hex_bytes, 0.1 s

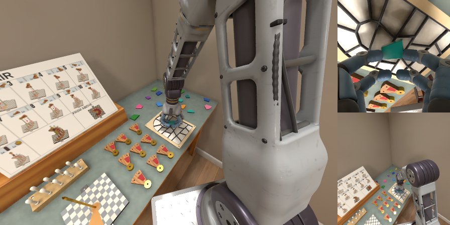R 13 484 398, -2 99 -15, 99 0 -15, 29, tips 18 -24 131, 18 21 131, -18 11 128, -18 -12 128. Base. Head -12 44. Camera 1322, 0 70 72, 100 0 0

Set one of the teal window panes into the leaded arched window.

7477D08388418099C2E26800800800800800800800800800800800800800800800800800
